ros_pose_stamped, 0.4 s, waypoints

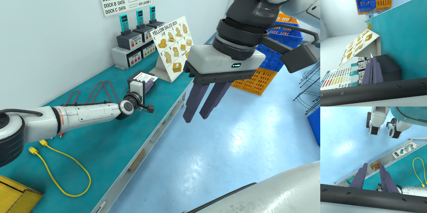R 317 -188 231, 5 14 -99, 0 99 14, 40. L 687 -173 80, 75 -63 -21, -16 13 -98, 0. Base. Head -20 46. Camera 145 -27 486, 65 -24 -72, -34 -94 0
right_pose: {position: {x: 0.3174, y: -0.1880, z: 0.2313}, orientation: {x: 0.000, y: 0.997, z: 0.068, w: 0.025}}
right_gripper: {position: 0.0398}
left_pose: {position: {x: 0.6868, y: -0.1727, z: 0.0803}, orientation: {x: -0.328, y: 0.704, z: -0.570, w: 0.267}}
left_gripper: {position: 0.0000}
base: {forward: 0.0000, left: 0.0000, turn_left: 0.000}
head: {pan: -0.350, tilt: 0.804}

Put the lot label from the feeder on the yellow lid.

right_pose: {position: {x: 0.3175, y: -0.1880, z: 0.2313}, orientation: {x: 0.000, y: 0.997, z: 0.068, w: 0.025}}
left_pose: {position: {x: 0.6862, y: -0.1731, z: 0.1288}, orientation: {x: -0.331, y: 0.704, z: -0.569, w: 0.266}}
